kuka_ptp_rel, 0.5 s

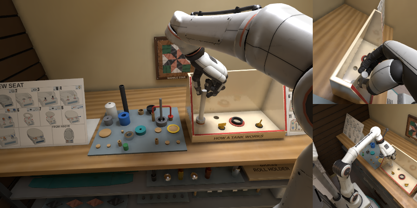R joints -17 1 93 -67 105 82, 571 21 202, 22 9 -97, -2 -100 -9, 14, tips 21 51 176, 34 84 179, 9 89 178, -13 57 87, -30 56 79. Torso joints 357. Base. Camera -14 215 531, 84 1 -54, -2 -100 -5

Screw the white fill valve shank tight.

PTP_REL {A1 8.38, A2 -10.84, A3 11.13, A4 22.10, A5 -31.76, A6 -30.47}
GRIP(22.5)
SET_thumb({thumb_x 0.3, thumb_y -5.0, thumb_z 0.3})
SET_index({index_x 0.6, index_y 5.9, index_z -0.6})
SET_middle({middle_x 0.0, middle_y 3.1, middle_z 0.4})
SET_ring({ring_x -0.7, ring_y -0.1, ring_z 1.7})
